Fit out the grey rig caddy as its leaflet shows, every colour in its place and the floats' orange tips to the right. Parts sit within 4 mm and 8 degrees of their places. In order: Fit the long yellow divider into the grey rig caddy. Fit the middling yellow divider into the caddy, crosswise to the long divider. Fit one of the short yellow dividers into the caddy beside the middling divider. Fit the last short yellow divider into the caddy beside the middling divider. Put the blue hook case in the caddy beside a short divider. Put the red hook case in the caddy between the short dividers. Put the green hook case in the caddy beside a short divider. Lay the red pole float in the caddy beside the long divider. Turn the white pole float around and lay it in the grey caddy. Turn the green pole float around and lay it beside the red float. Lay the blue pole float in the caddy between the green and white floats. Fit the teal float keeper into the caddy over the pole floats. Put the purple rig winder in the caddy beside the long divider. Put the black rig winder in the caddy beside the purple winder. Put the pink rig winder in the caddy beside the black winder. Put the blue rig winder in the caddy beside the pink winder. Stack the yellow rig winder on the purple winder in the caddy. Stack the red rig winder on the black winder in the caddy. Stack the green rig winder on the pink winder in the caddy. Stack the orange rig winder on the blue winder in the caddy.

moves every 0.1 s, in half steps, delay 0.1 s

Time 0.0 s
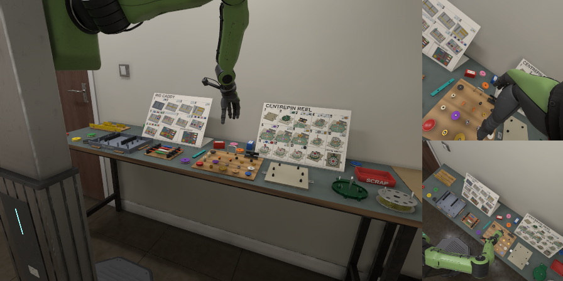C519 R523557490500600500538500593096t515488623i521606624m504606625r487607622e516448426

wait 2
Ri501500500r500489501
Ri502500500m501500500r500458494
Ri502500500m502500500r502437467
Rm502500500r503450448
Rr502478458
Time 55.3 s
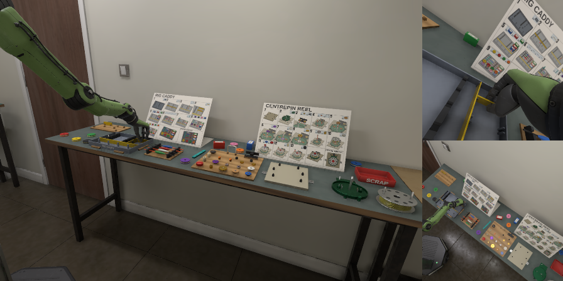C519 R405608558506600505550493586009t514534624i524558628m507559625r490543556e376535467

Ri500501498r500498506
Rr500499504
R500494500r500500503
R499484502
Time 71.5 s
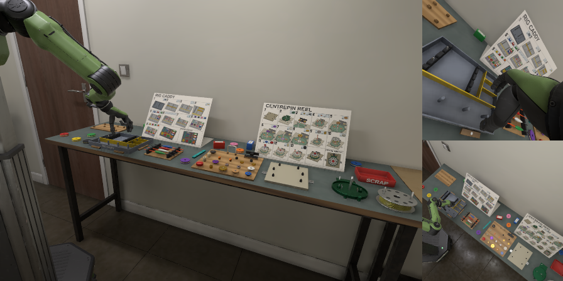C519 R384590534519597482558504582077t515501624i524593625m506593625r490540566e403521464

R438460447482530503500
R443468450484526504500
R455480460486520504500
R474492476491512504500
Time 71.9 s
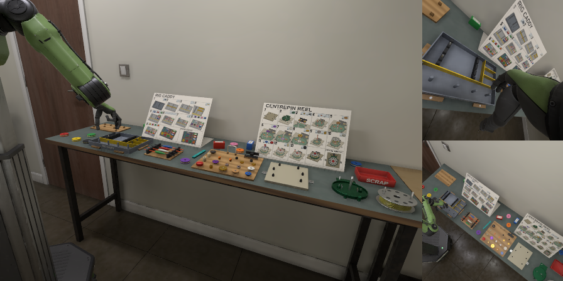C519 R371582523512594469573513567077t515501624i524593625m506593625r490540566e393531462

hold
hold
hold
R498500499 B499500501
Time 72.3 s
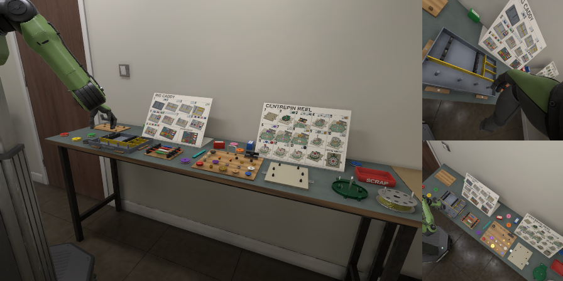C519 R368580520509593465576517563077t515501624i524593625m506593625r490540566e389534462

B496500506
B491500513
B486500520
B481500527
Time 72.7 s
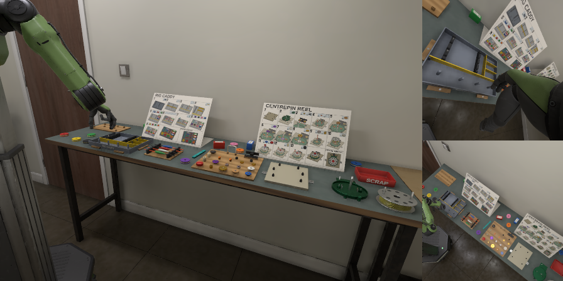C519 R367580520509593464575517564077t515501624i524593625m506593625r490540566e389534462

B476499534
R500500500 B471499541
B466499546
B462498552
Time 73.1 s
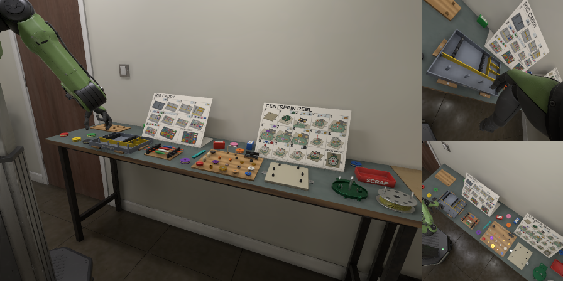C519 R363580517513593465569517570077t515501624i524593625m506593625r490540566e390534461

B459498559
B455497564
B452497567
B448496572
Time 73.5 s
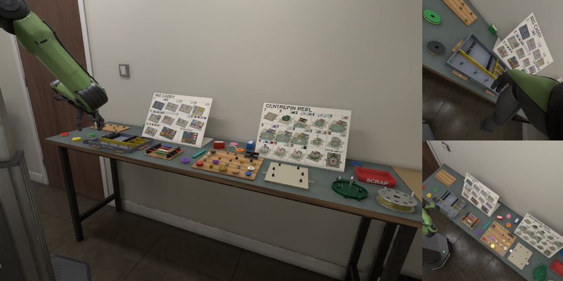C519 R356580510518593468557517581077t515501624i524593625m506593625r490540566e392534460

R500498500 B445496575
B443496579
B441495582
B439495586
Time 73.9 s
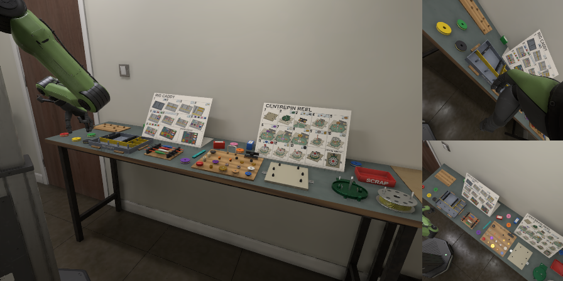C519 R349580500525593473538517591077t515501624i524593625m506593625r490540566e395534459

B437495587
B437495588
B436494589
B436494590
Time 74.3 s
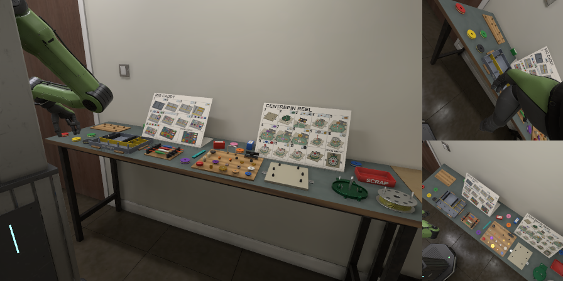C519 R343580487531593480514517598077t515501624i524593625m506593625r490540566e398534458

B436494589
B437494587
B437494586
B438494584
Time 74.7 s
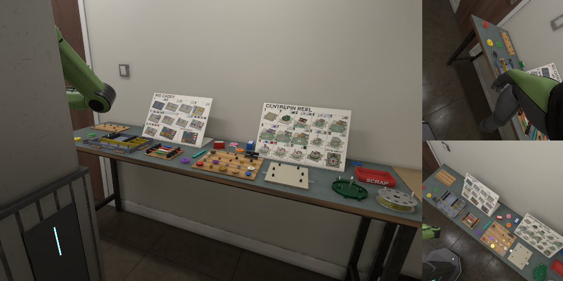C519 R341580472535593488489517598077t515501624i524593625m506593625r490540566e401534459

B440495582
B443495578
B446495575
R498502499 B448495572
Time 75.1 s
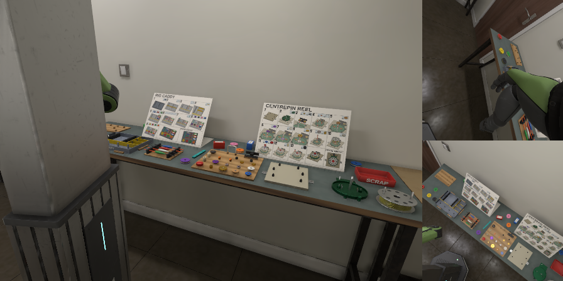C519 R343580459537593497466517593077t515501624i524593625m506593625r490540566e405534460

B451496566
B454496560
B458497555
R500500500 B462497549
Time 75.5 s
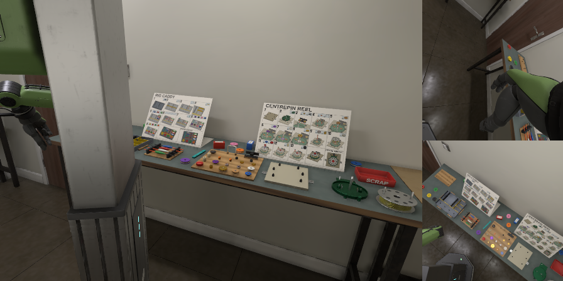C519 R347580448536593504448517584077t515501624i524593625m506593625r490540566e407535461

B467498542
B471498536
B476498529
B480499523
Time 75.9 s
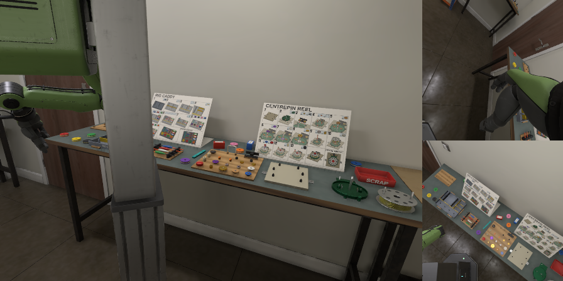C519 R351580441535593509436517575077t515501624i524593625m506593625r490540566e408534463

B485499516
R500502500 B490499510
B495499505
B497499501
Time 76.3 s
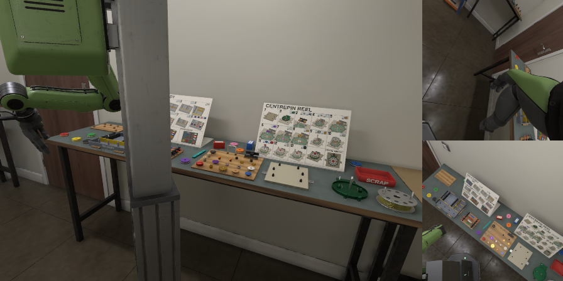C519 R354580438535593511432517571077t515501624i524593625m506593625r490540566e410534464

R498500499 B493499496
B486499490
B477500481
B469500471
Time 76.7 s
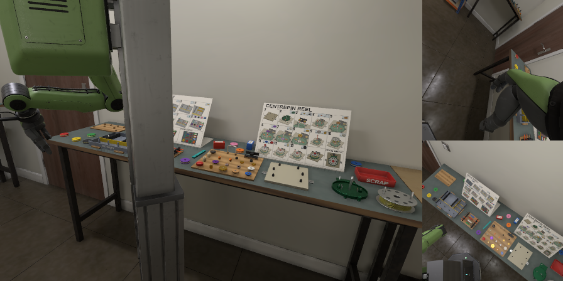C519 R356581439535593512432517571077t515501624i524593625m506593625r490540566e413534465

B462501462
B456502455
R504500501 B450503449
B443504447
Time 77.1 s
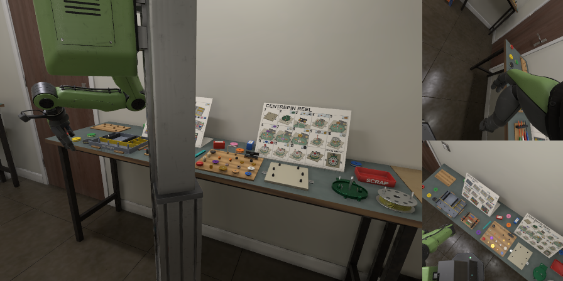C519 R374581451536593509437517576077t515501624i524593625m506593625r490540566e432534472

B438504444
B434505443
B430505441
B427506440
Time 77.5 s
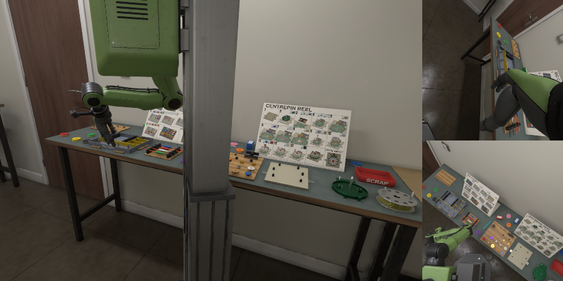C519 R408581467536593504448517584077t515501624i524593625m506593625r490540566e469534480

B424506440
B423506440
B423506442
B423506443
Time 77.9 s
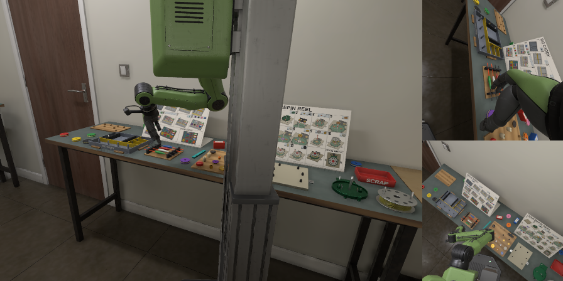C519 R452581481537593498463517592077t515501624i524593625m506593625r490540566e514534483

B424506445
B426506448
B429505450
B432505453
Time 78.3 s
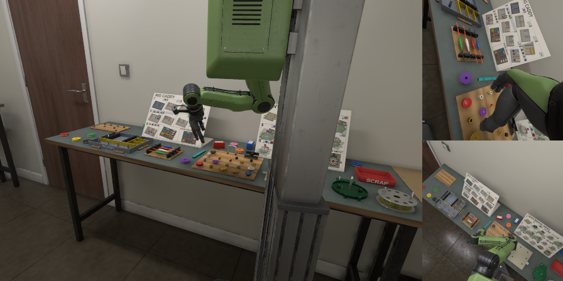C519 R499581487536593491479517596077t515501624i524593625m506593625r490540566e561534479

B436504456
B442504459
B447503464
B453503468
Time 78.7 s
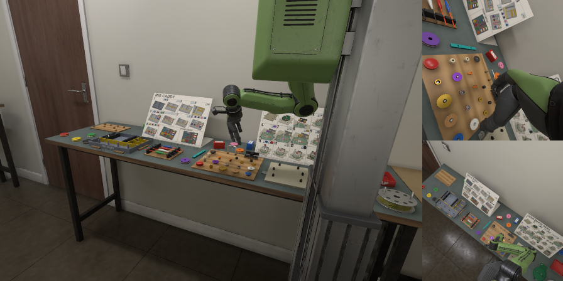C519 R539581485534593487493517598077t515501624i524593625m506593625r490540566e598534469

B460502474
B467502480
R496500501 B474502486
B481501492
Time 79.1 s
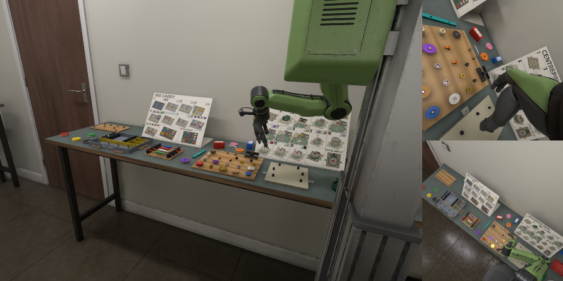C519 R565580481532593484502517599077t515501624i524593625m506593625r490540566e622534460

R496500501 B489501498
hold
R496500501
hold
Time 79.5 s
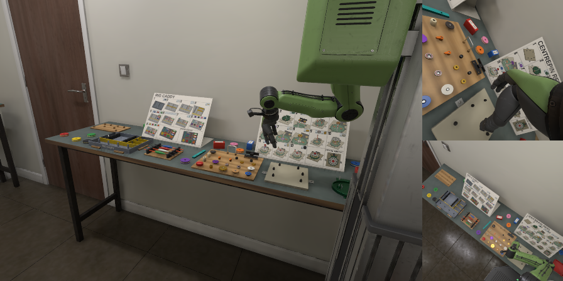C519 R571580480532593483504517599077t515501624i524593625m506593625r490540566e628534457

hold
hold
hold
hold
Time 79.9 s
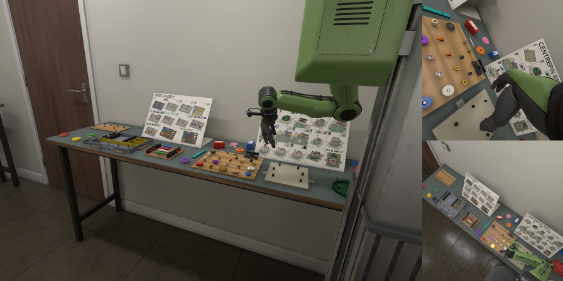C519 R571580480532593483504517599077t515501624i524593625m506593625r490540566e628534457

hold
R488488519506496502500 B500500500
R478476541511494505500
R467476565517494507500
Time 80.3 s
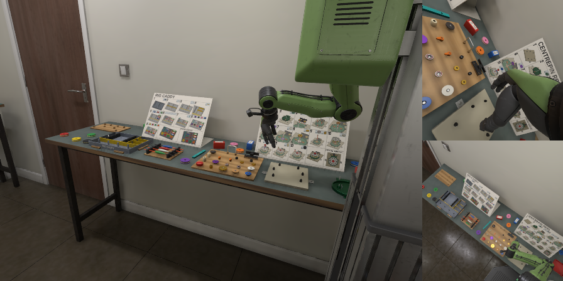C519 R570580481532593484503516599077t515501624i524593625m506593625r490540566e628534458

R462486583517496505500
R463496593516500502500
R468504597515506500500
R474508597512508501500
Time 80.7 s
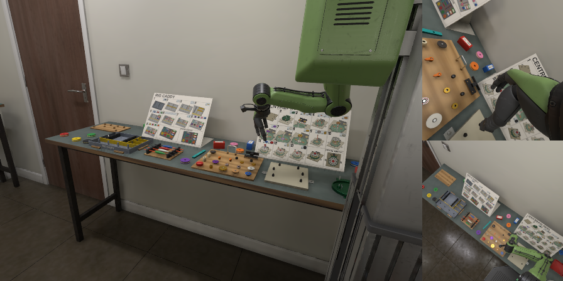C519 R563577497529595496500505600077t515501624i524593625m506593625r490540566e623532467

R478510598512510501500
R482512599510512501500
R488516601508514500500
R494518600508514502500
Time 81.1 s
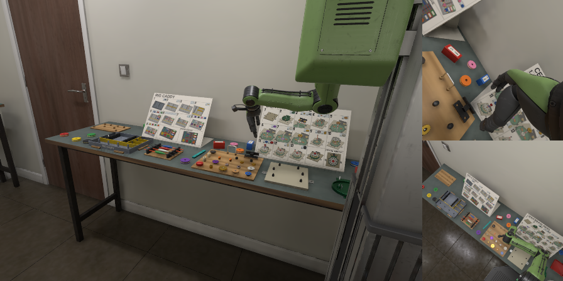C519 R558579517529596500507497600077t515501624i524593625m506593625r490540566e614531473

R500518602506516502500
R507520600506518502500
R512526597503520503500
R517538592499522504500
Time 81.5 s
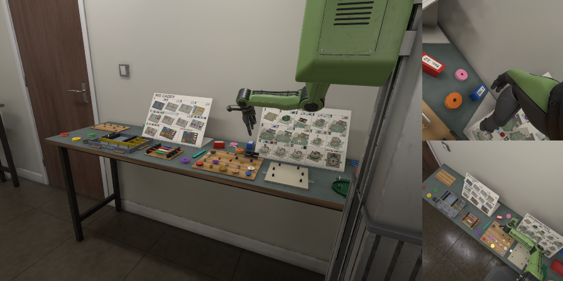C519 R557583537529596501519494598077t515501624i524593625m506593625r490540566e605530479

R522548583496522505500
R519554556494518505500
R513550527494512505500
R507532506497506503500
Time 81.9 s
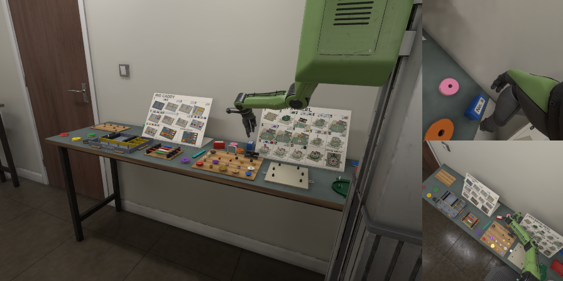C519 R560592554526596494533497594077t515501624i524593625m506593625r490540566e592529482

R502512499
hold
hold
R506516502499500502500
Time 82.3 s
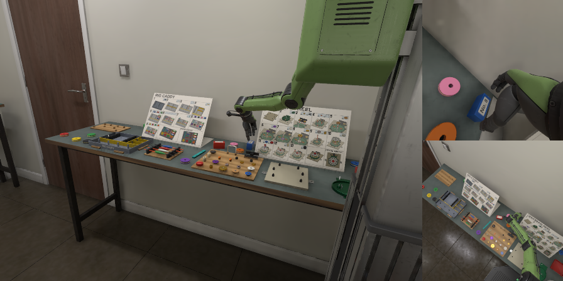C519 R561596555524597492536499593077t515501624i524593625m506593625r490540566e590529482

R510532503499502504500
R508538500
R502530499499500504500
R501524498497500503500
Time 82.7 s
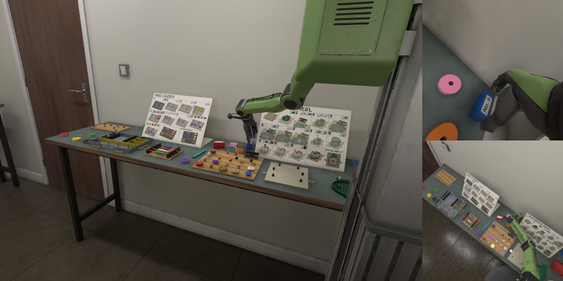C519 R562601555522597491537501593077t515501624i524593625m506593625r490540566e588530482

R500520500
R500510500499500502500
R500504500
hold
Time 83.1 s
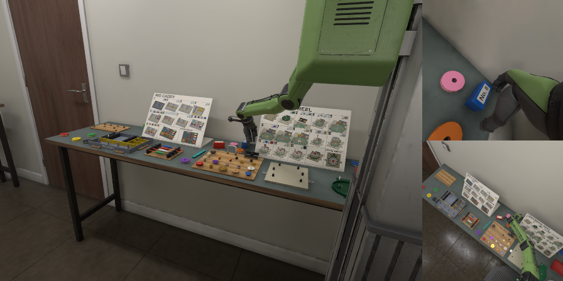C519 R562606555520597489537503593077t515501624i524593625m506593625r490540566e586530482

hold
R500492500501500498500
R500484500
R500478500503500497500
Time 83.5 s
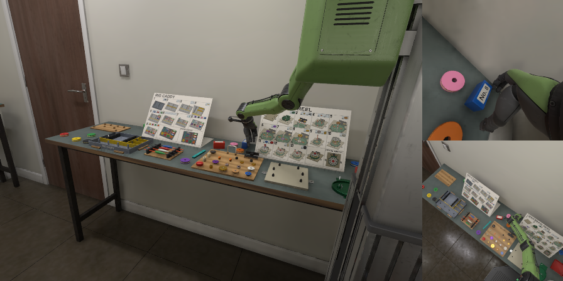C519 R562605555520597490537502593077t515501624i524593625m506593625r490540566e586530482

R499476498
R499484498
hold
hold
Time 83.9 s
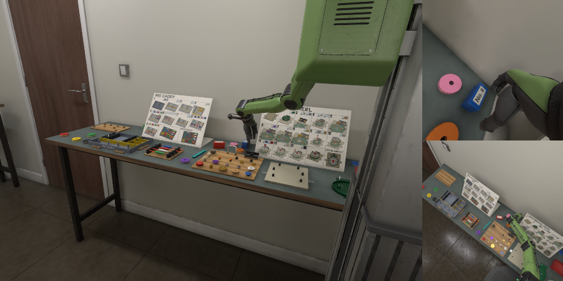C519 R562601555522597491537500593077t515501624i524593625m506593625r490540566e589530482

hold
R506470495504494495500
R508438488507488490500
R499414475512482489500
R484408462513480491500
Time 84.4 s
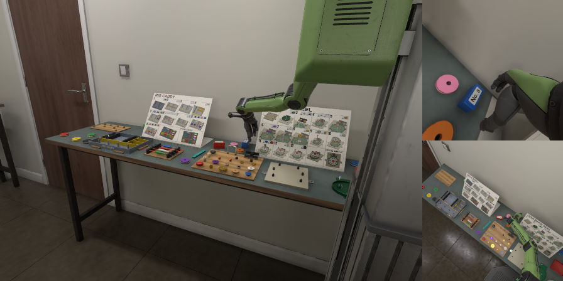C519 R563595554526596495533496594077t515501624i524593625m506593625r490540566e594529482

R468408451512478495500
R462414445509478498500
R459418438508478500500
R461420435508478502500
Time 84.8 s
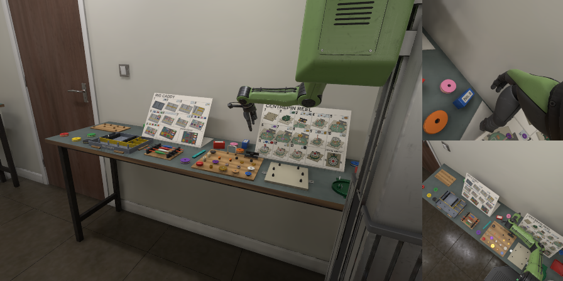C519 R558577545529595507518487598077t515501624i524593625m506593625r490540566e606526482

R465420432508476502500
R470422431510476503500
R477420427510476503500
R486420427510474501500
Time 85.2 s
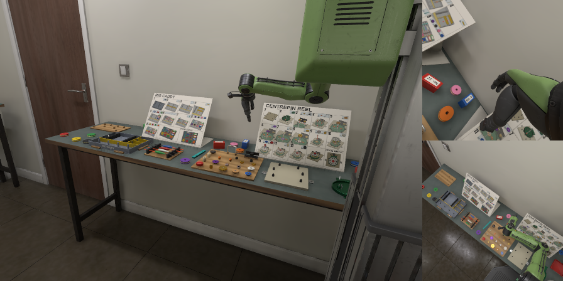C519 R551560532525595518502481598077t515501624i524593625m506593625r490540566e612523484

R501420430512472495500
R514426435513472489500
R526438451513474483500
R535452471515476475500
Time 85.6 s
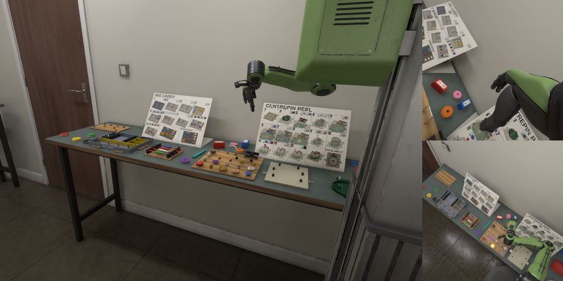C519 R551544518523592531483473595077t515501624i524593625m506593625r490540566e618514487

R538466492515480471500
R534478504513486470500
R527486508509492476500
R517492507507494483500
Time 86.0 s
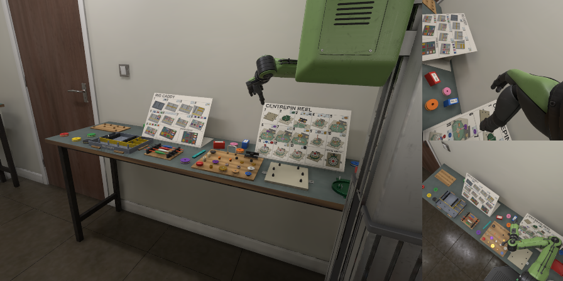C519 R559536516533583544464468588077t515501624i524593625m506593625r490540566e623499494

R507496504505496491500
hold
R500500500
R500500500
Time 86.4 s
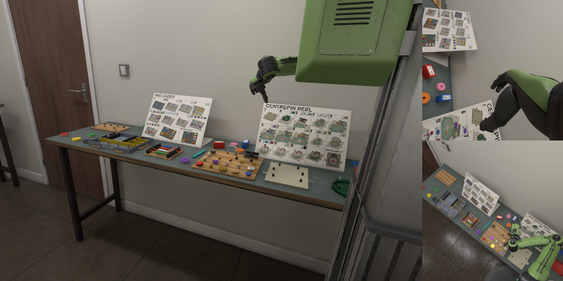C519 R561535517538579548458468585077t515501624i524593625m506593625r490540566e623493496

B500500499
B500500492
B500500482
B500500477
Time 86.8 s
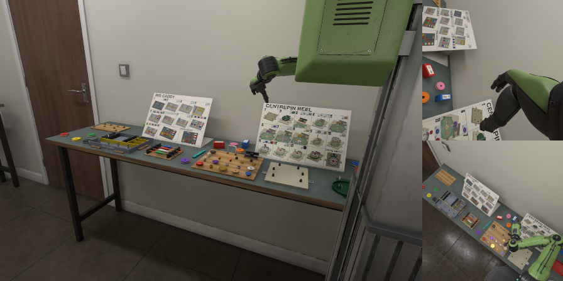C519 R563535517539579548460468586077t515501624i524593625m506593625r490540566e624493496

B500500484
hold
hold
hold
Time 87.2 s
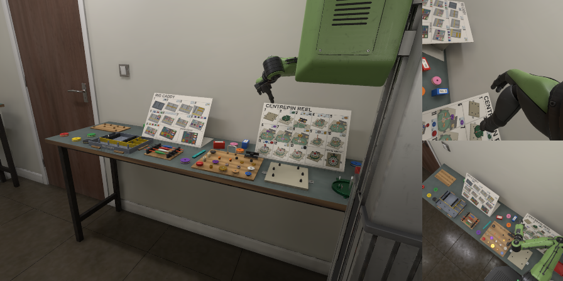C519 R569535518541579546463468587077t515501624i524593625m506593625r490540566e629493494

R489504495497504510500 B500500500
R482508491493508519500
R471514492490510526500
R462518495489512530500
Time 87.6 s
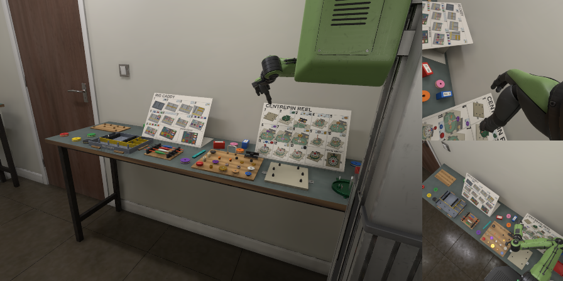C519 R566536517536583542469469590077t515501624i524593625m506593625r490540566e629498492

R455526506487514532500
R453536520487516530500
R457548540488520528500
R464560554489522524500
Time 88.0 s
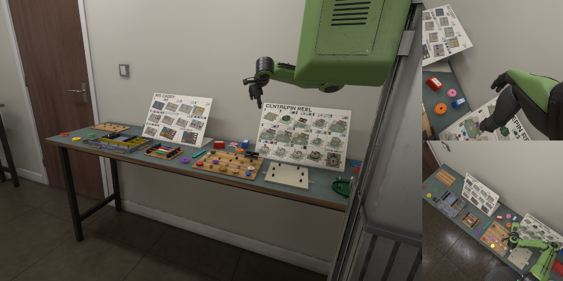C519 R556543519521593531485472595077t515501624i524593625m506593625r490540566e625512487

R475568566489524518500
R487572573490524514500
R499574577493522510500
R510576576494520507500
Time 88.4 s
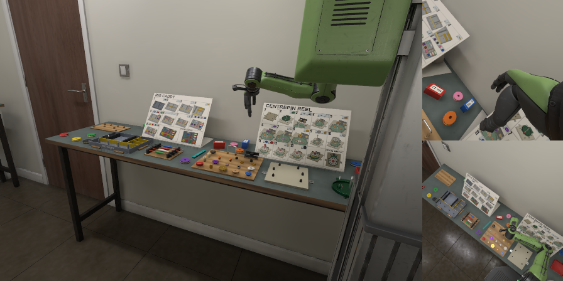C519 R551557532514597521505479598077t515501624i524593625m506593625r490540566e617522482

R518576574494520507500
R521576571494520507500
R524578569494520507500
R523582565492520506500
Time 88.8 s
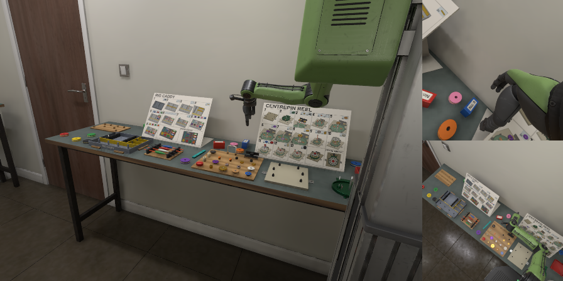C519 R554573546512598513519484597077t515501624i524593625m506593625r490540566e611527481

R521586558491520510500
R513586549490520512500
R502574536492516512500
R492554521495510511500
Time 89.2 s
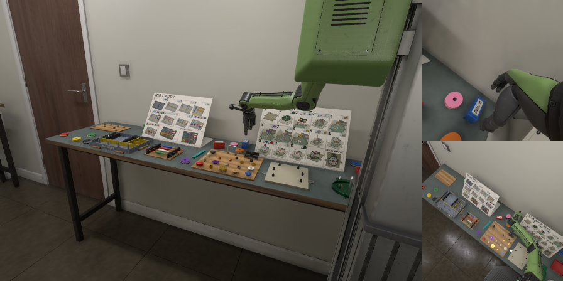C519 R556591557507600505534493594077t515501624i524593625m506593625r490540566e600530480

R493530509498504508500
hold
hold
hold
